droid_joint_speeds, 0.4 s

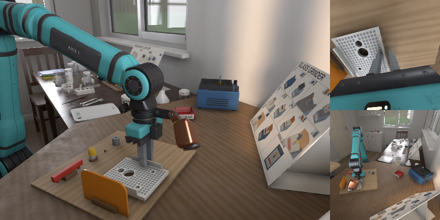R joints 13 8 103 0 69 2, 704 -152 41, 0 0 -100, 27 96 0, 22. Base. Camera 884 -707 414, -21 91 -36, 98 22 0

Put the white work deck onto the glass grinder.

[0.00, 0.00, -0.01, 0.00, 0.02, 0.00, 1.00, 0.000, 0.000, 0.000]
